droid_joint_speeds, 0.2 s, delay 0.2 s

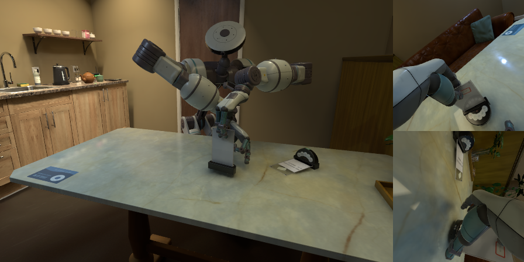R joints -29 134 40 130 22 -75 61, 707 -267 41, 37 -65 -66, 87 50 0, 85, tips 21 -13 152, 22 129 153, 9 54 93. L joints 131 5 -91 84 78 -47 25, 755 -341 173, 5 -12 -99, -50 86 -13, 0, tips 22 -49 152, 29 -67 155, 7 -68 154. Torso joints 274. Camera 1542 -823 447, -87 40 -28, 42 91 0

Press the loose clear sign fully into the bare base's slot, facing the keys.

[0.16, -0.28, -0.16, 0.20, -0.20, 0.06, -0.11, 0.29, 0.000, 0.000, 0.000, 0.000, 0.000, 0.000, 0.000, 0.000, 0.000, 0.01, -0.01, 0.00, 0.01, -0.01, 0.00, 0.01, 1.00, 0.000, 0.000, 0.000, 0.000, 0.000, 0.000, 0.000, 0.000, 0.000, 0.000]
